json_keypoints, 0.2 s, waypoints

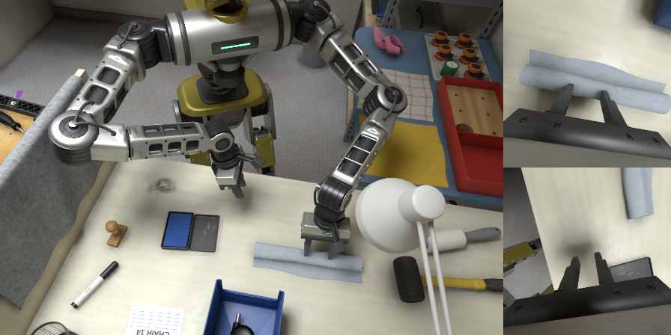R 326 -52 841, 10 22 -97, 91 -42 0, 28. L 536 97 784, 19 -9 -98, -42 -91 0, 50. Base. Camera 845 -198 1632, -58 20 -79, 30 95 2
{"right": {"points": [314.1, -77.9, 957.8, 304.4, -41.5, 841.3, 348.2, -61.9, 841.3]}, "left": {"points": [512.8, 106.9, 901.2, 520.8, 64.8, 783.8, 550.3, 128.3, 783.9]}, "base": [0.0, 0.0, 0.000]}

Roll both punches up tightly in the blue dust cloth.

{"right": {"points": [314.8, -77.6, 957.6, 304.8, -41.4, 841.1, 348.5, -61.8, 841.0]}, "left": {"points": [524.5, 101.4, 895.8, 540.3, 55.6, 780.6, 569.8, 119.0, 780.7]}, "base": [0.0, 0.1, 0.000]}
